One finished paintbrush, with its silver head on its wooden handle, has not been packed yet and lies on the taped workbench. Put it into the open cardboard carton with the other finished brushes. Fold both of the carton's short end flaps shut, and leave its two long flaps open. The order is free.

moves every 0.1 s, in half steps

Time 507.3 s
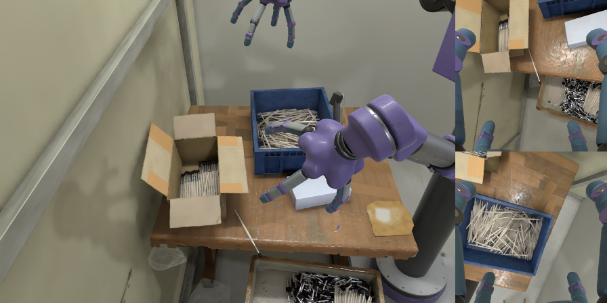C542 R520628547475597503547509588195t500390679i609500679m500609679r391500679 L532642392468580550575489565195t500610679i610500679m500390679r390500679

Rt500501500i499500500m500499500r501500500
R502496509501504496500t500512500i488500500m500488500r512500500
R504490522501510490500
R510482532498518483500t500510500i489500500m500489500r511500500
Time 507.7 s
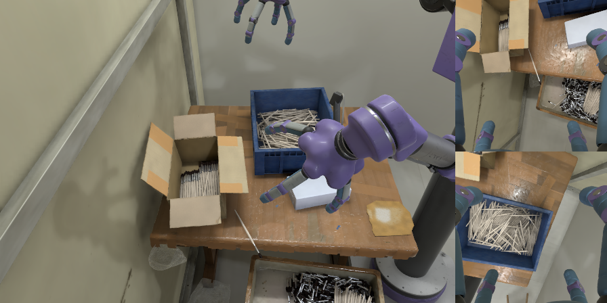C542 R521627550480598504551507586177t500401679i598500679m500598679r402500679 L532642392468580550575489565195t500610679i610500679m500390679r390500679

R513476535496524476500t500506499i490500499m500490499r510500499
R513476527493526473500t500505500i489500500m500489500r511500500
R511480513490526475500t500505500i489500500m500489500r511500500
R507488498486526475500t500507500i488500500m500488500r512500500
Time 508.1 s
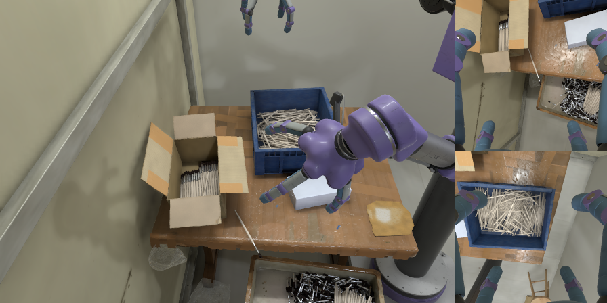C542 R525623554499600500567501574159t500408679i586500679m500586679r414500679 L532642392468580550575489565195t500610679i610500679m500390679r390500679

R500496484483526479500t500508500i489500500m500489500r511500500
R496506470481526480500t500509500i489500500m500489500r511500500
R492516461476526481500t500509500i488500500m500488500r512500500
R490526454474524482500t500509500i488500500m500488500r512500500
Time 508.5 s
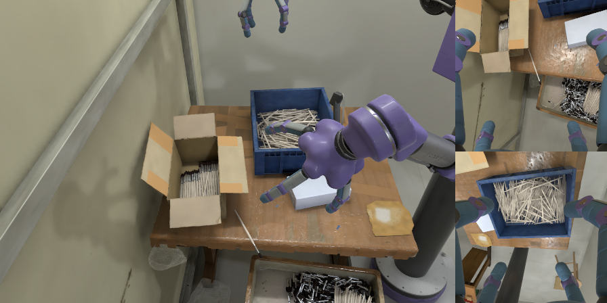C542 R524625547512598483580500560134t500419679i572500679m500572679r428500679 L532642392468580550575489565195t500610679i610500679m500390679r390500679

R488536447473524484500t500509500i488500500m500488500r512500500
R486544444473524486500t500509500i488500500m500488500r512500500
R486548444472524488500t500509500i488500500m500488500r512500500
R488552447472524488500t500511500i488500500m500488500r512500500
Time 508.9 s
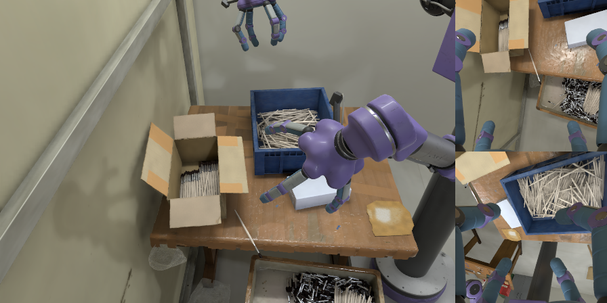C542 R521634534518591462589501545109t500430679i559500679m500559679r441500679 L532642392468580550575489565195t500610679i610500679m500390679r390500679

R488554447472524490500t500512500i488500500m500488500r512500500
R487554449472526490500t500512500i487500500m500487500r513500500
R488554453471528492500t500512500i487500500m500487500r513500500
R489552456473528493500t500512500i487500500m500487500r513500500
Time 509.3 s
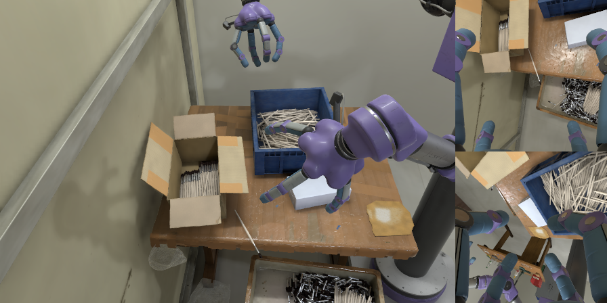C542 R519645523515580442596501527079t500445679i544500679m500544679r456500679 L532642392468580550575489565195t500610679i610500679m500390679r390500679

R491550458473528493500t500512500i487500500m500487500r513500500
R490548460473530493500t500512500i487500500m500487500r513500500
R491546464475530493500t500512500i487500500m500487500r513500500
R492542469475530491500t500513499i493500499m500493499r507500499
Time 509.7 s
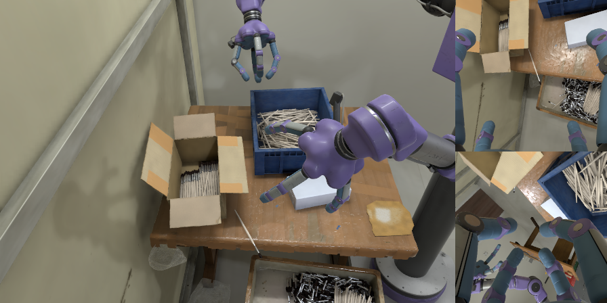C542 R516654514506567426600497506049t500460679i529500680m500529680r471500680 L532642392468580550575489565195t500610679i610500679m500390679r390500679

R492540469475530491500t500513500i493500499m500493499r507500499
R491538471477532492500t500512500
R493536473477532492500t500503500i498500499m500498499r502500499
R494532476477532492500t500505497i488500495m500488495r512500495
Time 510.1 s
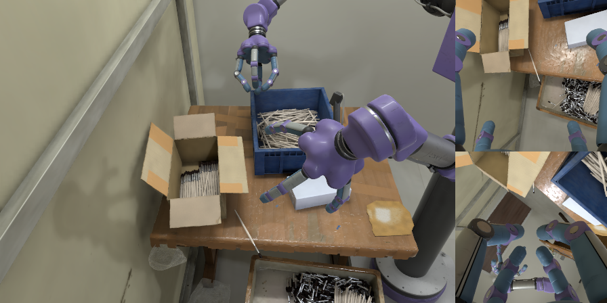C542 R514661508492554416598489484033t500472679i524500678m500524678r476500678 L532642392468580550575489565195t500610679i610500679m500390679r390500679

R493532479479532492500t500504500i499500500m500499500r501500500
R493530479480532490500t500508498i492500497m500492497r508500497
R493528481480532490500t500512494i486500492m500486492r514500492
R492526483482532489500t500499501i503500502m500503502r497500502
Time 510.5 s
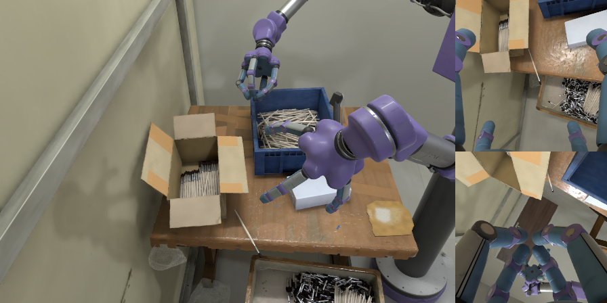C542 R511667504476543413591478464011t500482674i513500673m500513673r487500673 L532642392468580550575489565195t500610679i610500679m500390679r390500679

R494524486482532489500t500497503i508500504m500508504r492500504
R494522486483532487500
R495520486481532486500
R497520489481532486500
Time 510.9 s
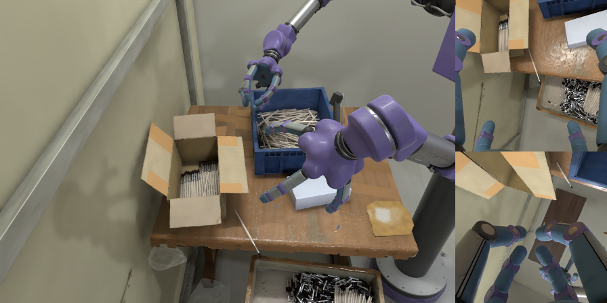C542 R510671502460535415578464448027t500477679i523500679m500523679r477500679 L532642392468580550575489565195t500610679i610500679m500390679r390500679

R497520489483532487500
R497518489483532485500
R499516489484532483500
R501514490482530483500
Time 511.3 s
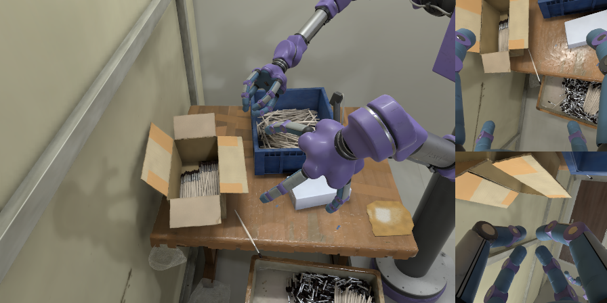C542 R509675500444530423559449438027t500477679i523500679m500523679r476500679 L532642392468580550575489565195t500610679i610500679m500390679r390500679

R501514488482530483500
R503512488482530483500
R504512487484530483500
R504510487483528481500
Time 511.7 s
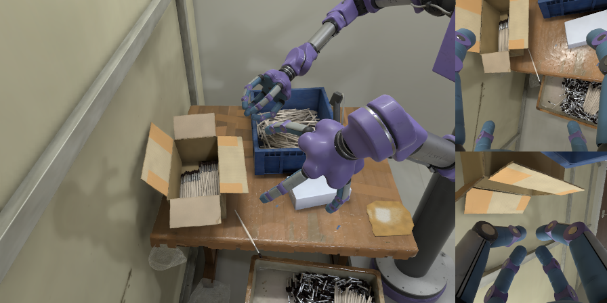C542 R509677498432529432537434435027t500477679i523500679m500523679r476500679 L532642392468580550575489565195t500610679i610500679m500390679r390500679

R506508487483528481500
R506506485483528479500
R507504483483528479500
R507504481481526478500
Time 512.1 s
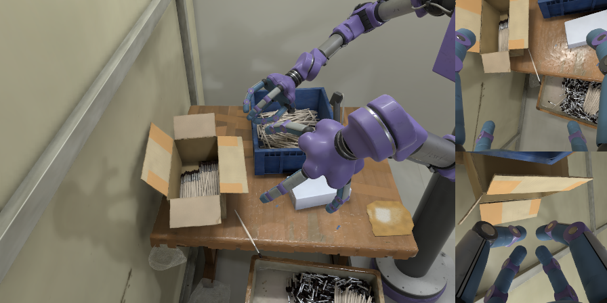C542 R510679495424531443513422439027t500477679i523500679m500523679r476500679 L532642392468580550575489565195t500610679i610500679m500390679r390500679

R507502481481526478500
R506502479481524478500
R506502477482524476500
R507502475482524476500
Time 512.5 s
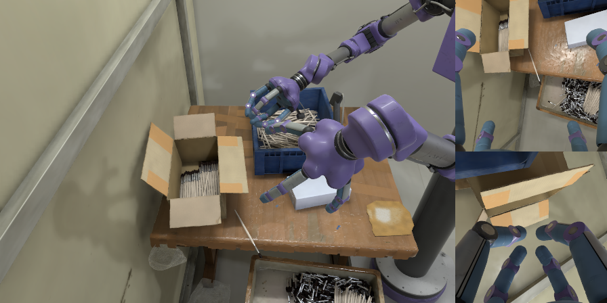C542 R511679490420537452489414451027t500477679i523500679m500523679r476500679 L532642392468580550575489565195t500610679i610500679m500390679r390500679

R507500473480522476500
R505500481484516481500
hold
R501500498
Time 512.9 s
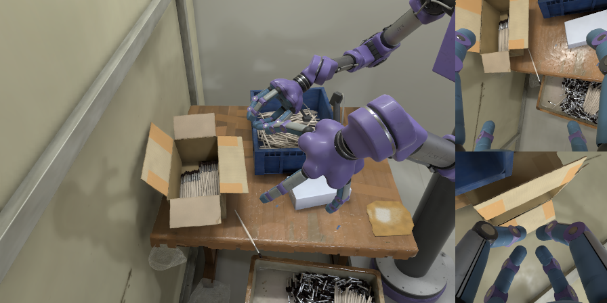C542 R512680487420542456475411460027t500477679i523500679m500524679r476500679 L532642392468580550575489565195t500610679i610500679m500390679r390500679

hold
hold
R501502488492510490500
R503504474485518479500
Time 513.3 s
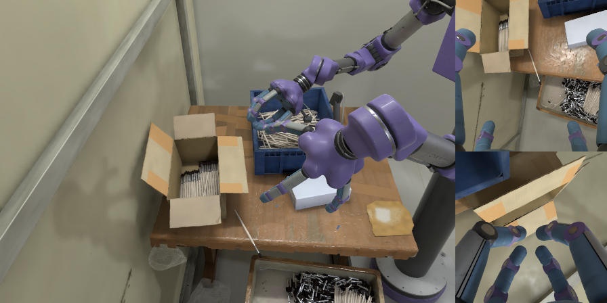C542 R512680486420544458469411465027t500477679i523500679m500524679r476500679 L532642392468580550575489565195t500610679i610500679m500390679r390500679

R504504464480520474500
R504506462481518472500
R503508457481518470500
R501510451481518470500
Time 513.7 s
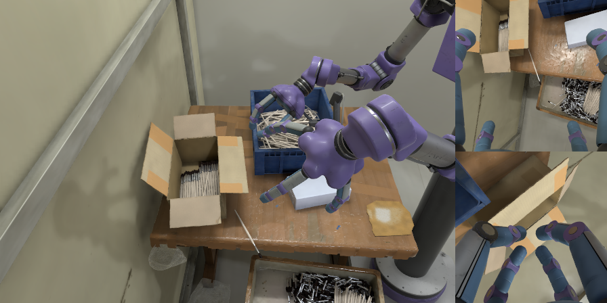C542 R513682477425554462448416483027t500477679i523500679m500524679r476500679 L532642392468580550575489565195t500610679i610500679m500390679r390500679

R500514446481516470500
R502516440482514468500
R502518434484514469500
R502520426484512467500
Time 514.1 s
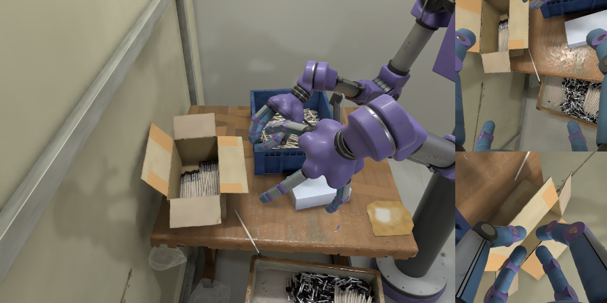C542 R514686464435565462429429500027t500477679i523500679m500524679r476500679 L532642392468580550575489565195t500610679i610500679m500390679r390500679

R501524419485510465500
R503524414487510465500
R503526405489510466500
R505530400489508464500
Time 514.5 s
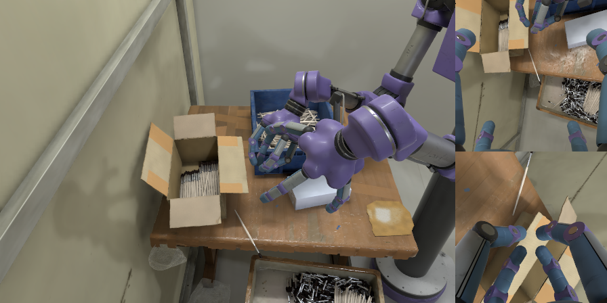C542 R515692445450576459414450512027t500477679i523500679m500524679r476500679 L532642392468580550575489565195t500610679i610500679m500390679r390500679

R506534396490508462500
R508534396492508462500
R510536397495508465500
R509540399497508466500
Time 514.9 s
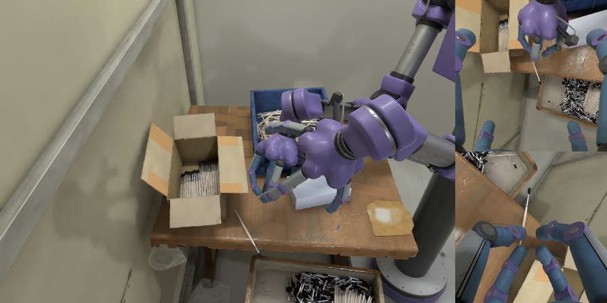C542 R517700422470585457405476520027t500477679i523500679m500524679r476500679 L532642392468580550575489565195t500610679i610500679m500390679r390500679

R506546404497512464500
R504550412499514465500
R499554427501518467500
R493556444500520469500
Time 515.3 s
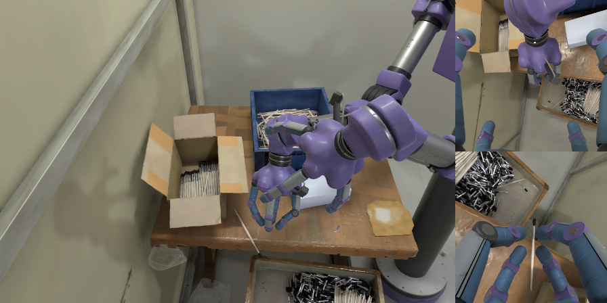C542 R518711405488591460405501531027t500477679i523500679m500524679r476500679 L532642392468580550575489565195t500610679i610500679m500390679r390500679

R482560466501520475500
R474562480501518482500
R472558490501512490500
R472550496499508496500
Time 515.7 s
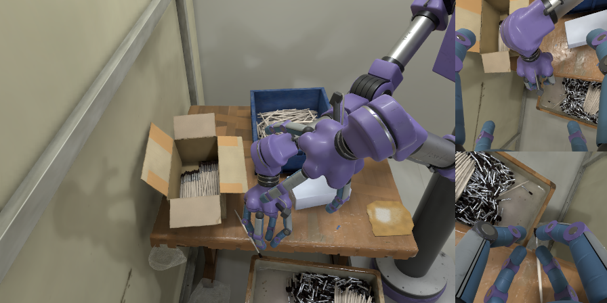C542 R514724400495592462409512541027t500477679i524500679m500524679r476500679 L532642392468580550575489565195t500610679i610500679m500390679r390500679

R477540500
R483530502
R489516503
R495506503
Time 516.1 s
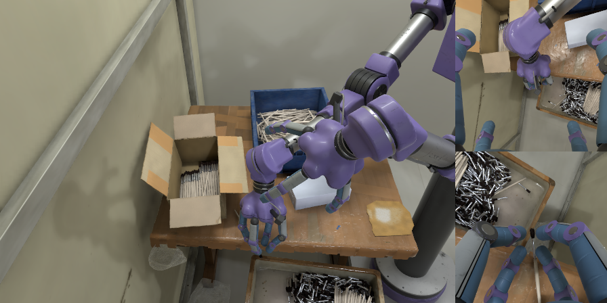C542 R511729400495592461410513542027t500477679i524500679m500524679r476500679 L532642392468580550575489565195t500610679i610500679m500390679r390500679

hold
hold
R495502503
R492504506
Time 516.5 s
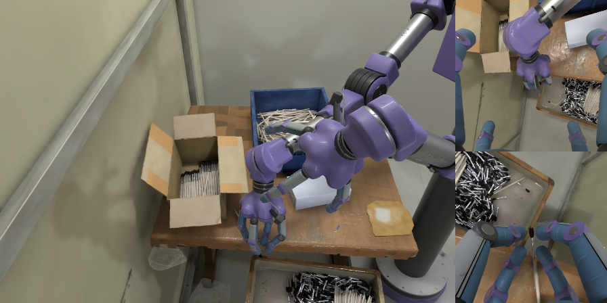C542 R510729400495592461410512542027t500477679i524500679m500524679r476500679 L532642392468580550575489565195t500610679i610500679m500390679r390500679

R490508508
R492510506
R493512504500498500500
R495512503
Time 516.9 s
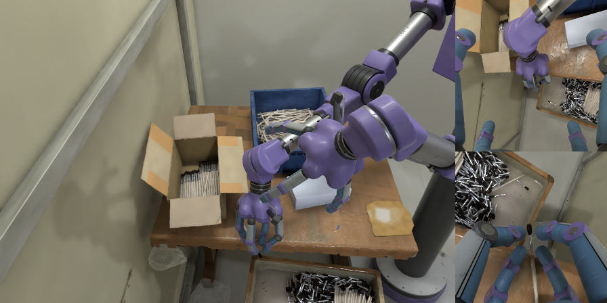C542 R509731401495592461410512541027t500477679i524500679m500524679r476500679 L532642392468580550575489565195t500610679i610500679m500390679r390500679

R496512501
R498512499
R498508499
R499508502
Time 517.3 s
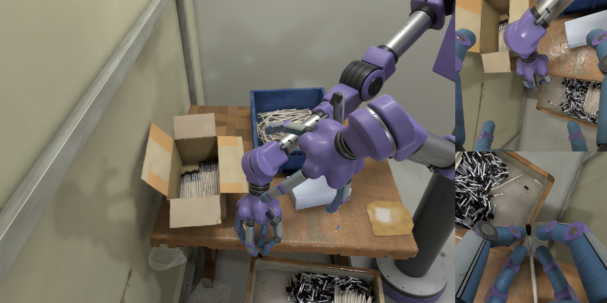C542 R508733401495592461410512541027t500477679i524500679m500524679r479499678 L532642392468580550575489565195t500610679i610500679m500390679r390500679

hold
Rr496501502
R500504500
Rr495502503
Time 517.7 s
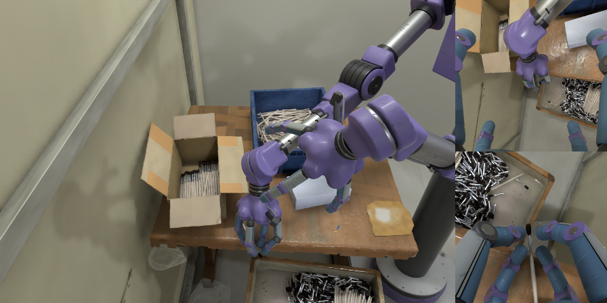C542 R508733401495592461410512541027t500477679i524500679m500524679r479499677 L532642392468580550575489565195t500610679i610500679m500390679r390500679

Rr494502503
Rt500506500i495500500m500495500r501501502
Rr503501501
Rt500506500i495500500m500495500r503501501
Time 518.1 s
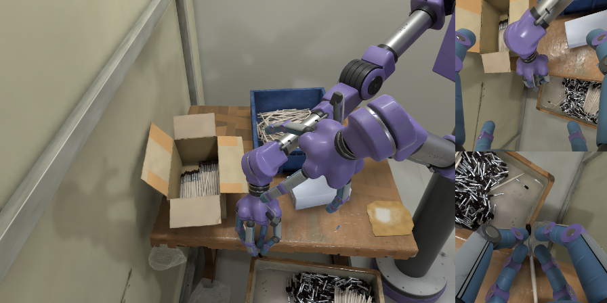C542 R508733401495592461410512541018t500482679i520500679m500520679r482499678 L532642392468580550575489565195t500610679i610500679m500390679r390500679

R500504500t500506500i495500500m500495500r504501501
Rt500506500i495500500m500495500r504501501
Rt500506500i495500500m500495500r504501500
Rt500506500i494500500m500494500r506500500
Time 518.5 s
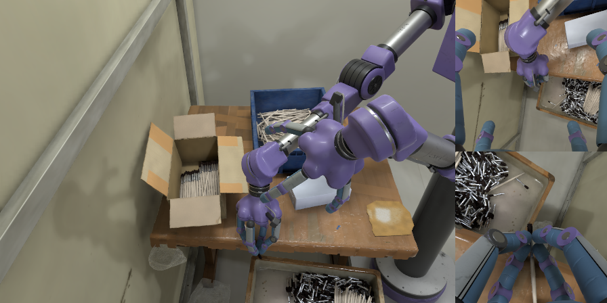C542 R508734401495592461410512541008t500488679i515500679m500516680r485500680 L532642392468580550575489565195t500610679i610500679m500390679r390500679

Rt500506499i494500499m500499499r501500499
Rt500505499i494500499
Ri493500499
Ri493499499r501500499
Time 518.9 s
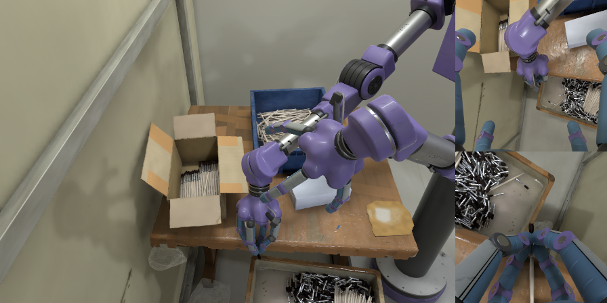C542 R508734401495592461410512541005t500491680i512501681m501516679r485500679 L532642392468580550575489565195t500610679i610500679m500390679r390500679

Rt500505497i494499496m499494498r507500497
Rt500507496i491499494m500491496r510500496
hold
Rr508499496
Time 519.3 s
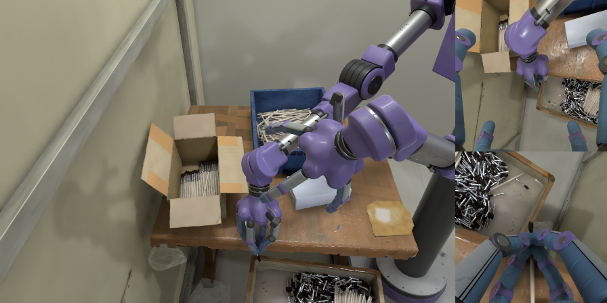C542 R508734401495592461410512541001t500492679i512502680m500512678r488501679 L532642392468580550575489565195t500610679i610500679m500390679r390500679

Rt500507497m500494497r508499496
hold
Ri491498495
Rt500506496m501494497
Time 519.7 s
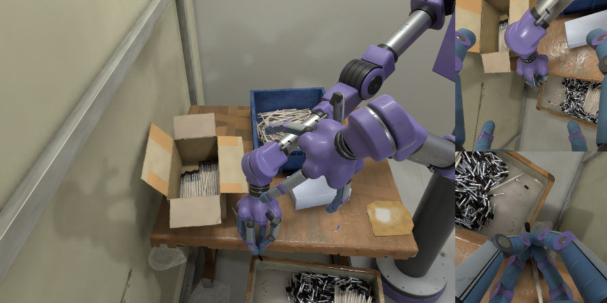C542 R508734401495592461410512541000t500493680i512502680m499512678r488502679 L532642392468580550575489565195t500610679i610500679m500390679r390500679

hold
R500498500t500504498i494498497m501497499r505498498
R500494500t500504498
R502488501t500504498i495499497m501498499r504499498
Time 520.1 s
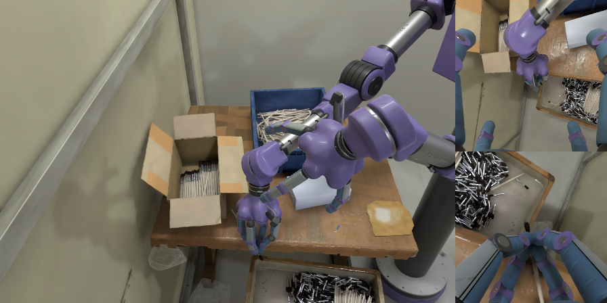C542 R508733401495592461410512541001t500492680i512502680m499512678r487501679 L532642392468580550575489565195t500610679i610500679m500390679r390500679

R502482501i494499496m501497498r505499497
R508478502
R517472505t500504497m501497498
R530470510
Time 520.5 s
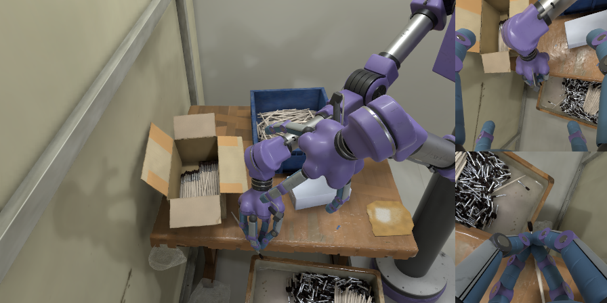C542 R511728402495592461410512541001t500492679i512502679m500512678r487501679 L532642392468580550575489565195t500610679i610500679m500390679r390500679

R539466515r505500497
R541468516
R542470514
R536476512501500498500i494500497r504500498
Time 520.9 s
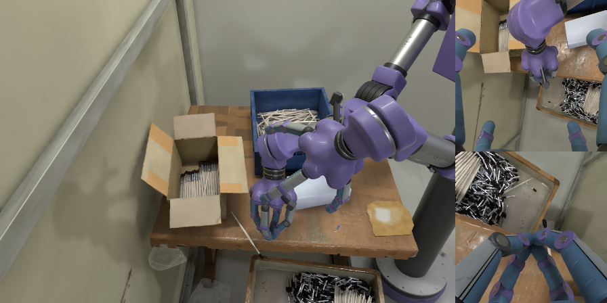C542 R519721406494592461410512541001t500492679i512502679m500512678r487501679 L532642392468580551575489565195t500610679i610500679m500390679r390500679

R526482509
R515490504i495500497
hold
R502500501
Rt500503498
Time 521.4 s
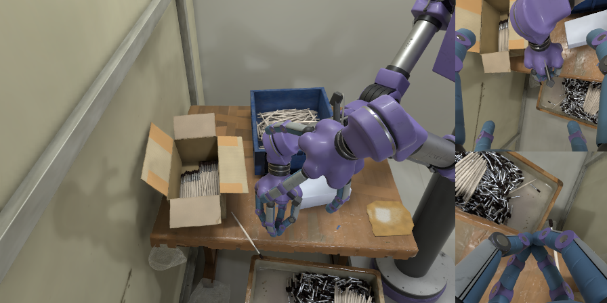C542 R522719407495592461410512541001t500492679i513502679m500512678r487501679 L532642392468580550575489565195t500610679i610500679m500390679r390500679

hold
R498500499
R488504499505498504500t500499499i499500498m501500499r500500498
R475508499512496508500t500491500i506500500m501506501r494500500
R466510501516496509500t500486500i511500500m501510501r490500500
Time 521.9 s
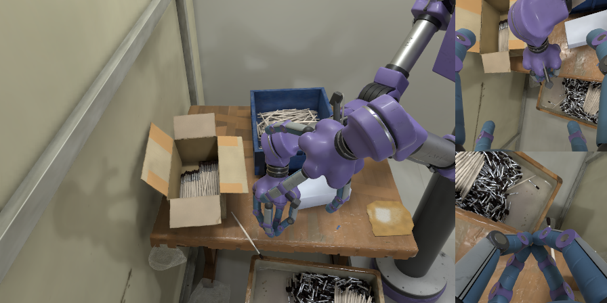C542 R520720407493593465409509540004t500489678i514502679m500513678r485501678 L532642392468580550575489565195t500610679i610500679m500390679r390500679

R462510502518496511500t500486501
R460512503518494511500t500493500
R461514500518496511500i503499500
R466516501514498510500i500499500
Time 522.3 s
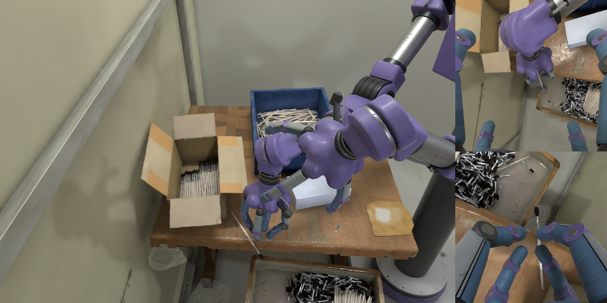C542 R511723408488597477407497537025t500477679i523502679m501522679r477501679 L532642392468580550575489565195t500610679i610500679m500390679r390500679

R475518499509498507500r500499500
R479520500r501499500
R482520499501500502500t500501500
R488518499i499499500m499500500
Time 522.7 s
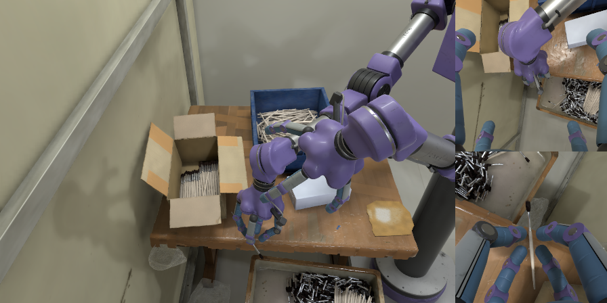C542 R506727408485597481407493536025t500477679i523501679m501522679r477500679 L532642392468580550575489565195t500610679i610500679m500390679r390500679

R492514500
hold
hold
hold
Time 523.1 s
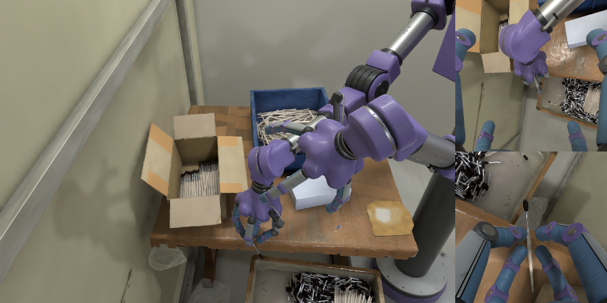C542 R505729408485597481407493536024t500478679i522500679m500522679r478500679 L532642392468580550575489565195t500610679i610500679m500390679r390500679

R501500498
hold
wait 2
R498508499
R496514499500498500500
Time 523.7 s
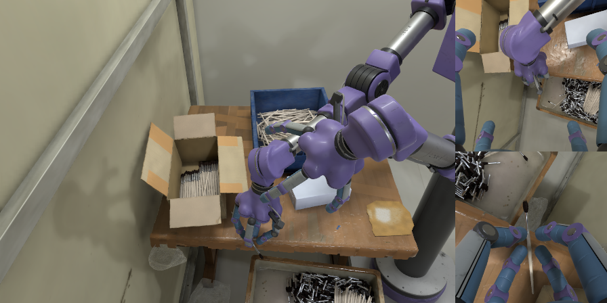C542 R505730408485597481407493536024t500478679i522500679m500522679r478500679 L532642392468580550575489565195t500610679i610500679m500390679r390500679

R496514501
R497514503
R499514502
R499512502
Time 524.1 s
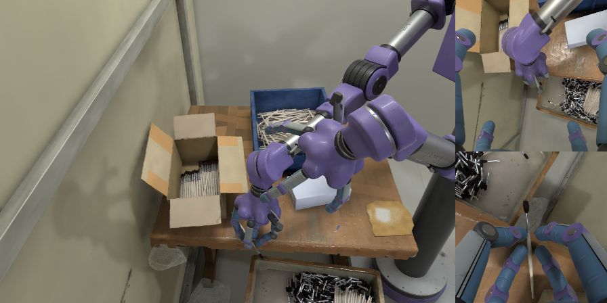C542 R505733408485597481407492536024t500478679i522500679m500522679r479500678 L532642392468580550575489565195t500610679i610500679m500390679r390500679

R501510502
R501512504
R501512504
R501512502r496500503
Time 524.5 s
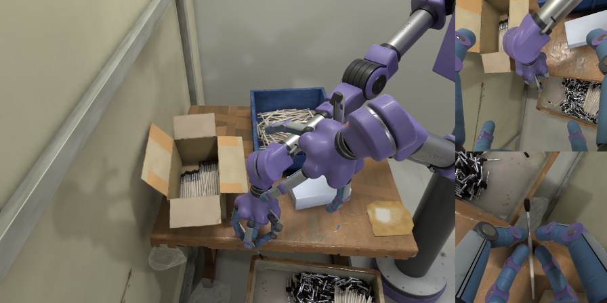C542 R504733409485597481407492535024t500478679i522500679m500522679r483500676 L532642392468580550575489565195t500610679i610500679m500390679r390500679

Rr494500504
Rr492501505
Rr490501506
Rr489501506
Rr488501506
Rt500504500i495500500m500495500r498500504
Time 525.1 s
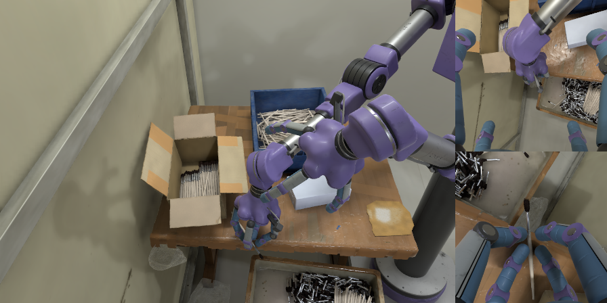C542 R504733408485597481407492535024t500478679i522500679m500522679r483500676 L532642392468580550575489565195t500610679i610500679m500390679r390500679

Rr499500503
Rt500505500i494500500m500495500r500500503
Rt500505501i494500500m500495500r500500503
Rt500504500i494500500m500495500r500500503
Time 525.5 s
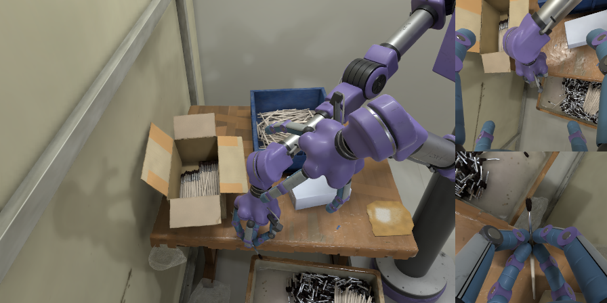C542 R504733409485597481407492535012t500484679i515500679m500517679r488499677 L532642392468580550575489565195t500610679i610500679m500390679r390500679

R504510501t500505500i494500499m500495500r501500502
Rt500506500i494500500m500500499r501501502
Ri494500500r502501502
Rt500507499i494500499m499501499r502501501
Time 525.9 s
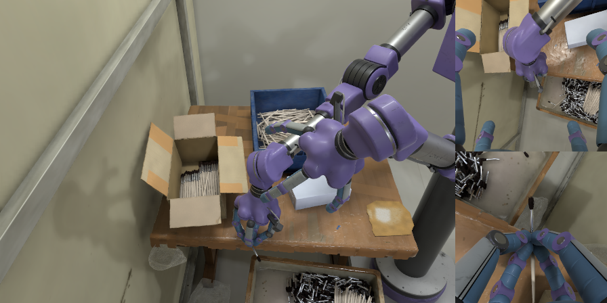C542 R504733409485597481407492535009t500487681i511501681m501517679r492500678 L532642392468580550575489565195t500610679i610500679m500390679r390500679

Rt500507498i497499498r503500501
Rt500506496i494499496m499496498r501499499
Rt500506496i492499496m499494498r502499498
Rr501499498
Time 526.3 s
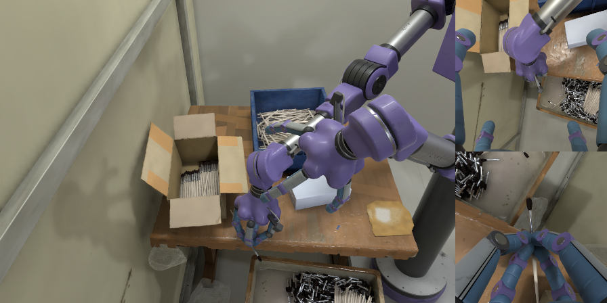C542 R504733408485597481407492536008t500489680i510501680m501516679r492501677 L532642392468580550575489565195t500610679i610500679m500390679r390500679

Rm499495498
Rt500505497r502500499
Ri493499496r502500499
R503508503
